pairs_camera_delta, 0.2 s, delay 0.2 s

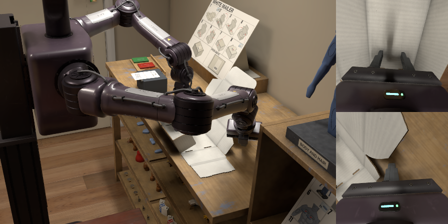R 264 105 1460, 14 50 86, 97 10 -22, 0. L 59 55 1605, 4 93 36, -93 16 -32, 50. Base. Camera 829, 1 -88 -48

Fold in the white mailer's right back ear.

R: position x=-66 y=-8 z=-21 rotation rx=+0.4 ry=+0.8 rz=-0.1 | L: position x=-1 y=+7 z=+4 rotation rx=-0.2 ry=+0.1 rz=+0.0 grip=+1
